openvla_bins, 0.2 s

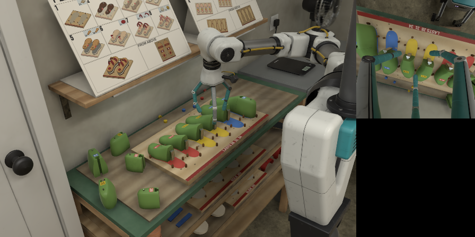R 129 -19 1269, 7 78 62, -85 38 -37, 90, tips 0 -52 199, 45 26 199, -45 26 199. Base. Camera 785, -5 -85 -53

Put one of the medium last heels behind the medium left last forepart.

101 143 107 130 133 131 132 128 128 128 128 128 128 128 128 128 128 128 128
